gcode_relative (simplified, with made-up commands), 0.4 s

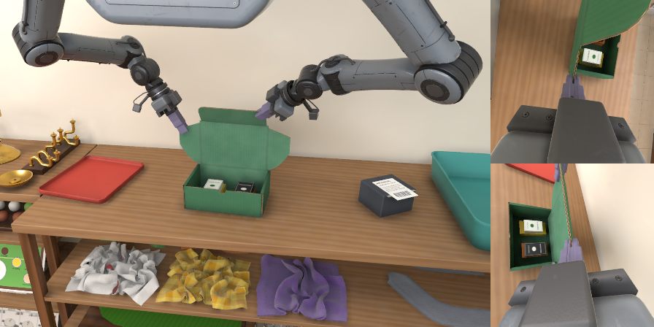R 392 -90 1136, 43 66 -61, 82 -1 57, 2. L 428 161 1058, -2 -54 -84, -100 0 2, 2. Base. Camera -789 -244 1544, 89 15 -43, 17 -98 1

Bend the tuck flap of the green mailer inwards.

T1 G91 G1 X-11.1 Y-0.5 Z-11.3 A0.0 B-16.7 C0.0 S0.0
T2 G91 G1 X0.0 Y0.0 Z0.0 A0.0 B0.0 C0.0 S0.0
